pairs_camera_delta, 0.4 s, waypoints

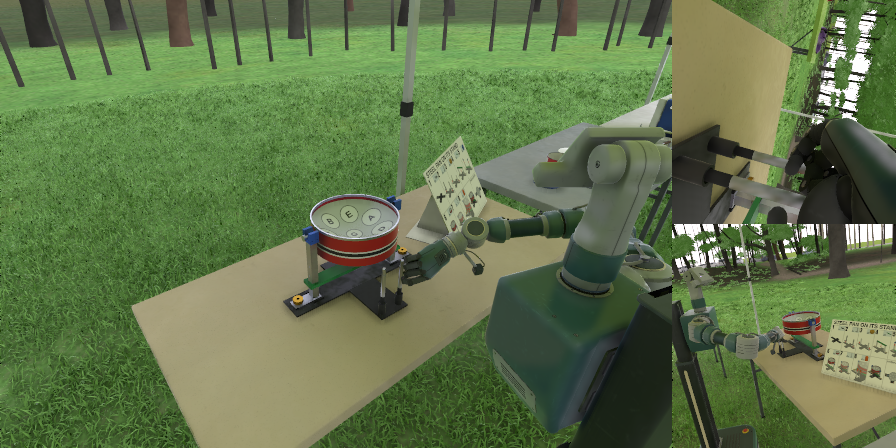R 184 138 1122, -78 28 56, -41 45 -80, 19, tips 17 23 107, 17 69 108, 7 44 70, -10 41 62, -22 40 56. Base. Camera 822, -1 -85 -52

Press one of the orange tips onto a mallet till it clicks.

position x=+23 y=-18 z=-23 rotation rx=+0.0 ry=-0.1 rz=+0.0 grip=+7 thumb thumb_x=-1 thumb_y=-4 thumb_z=+0 index index_x=-1 index_y=+6 index_z=+0 middle middle_x=-1 middle_y=+0 middle_z=+3 ring ring_x=+0 ring_y=-1 ring_z=+4 little little_x=+0 little_y=+0 little_z=+2 | base forward=+0 left=+0 turn_left=+0.0
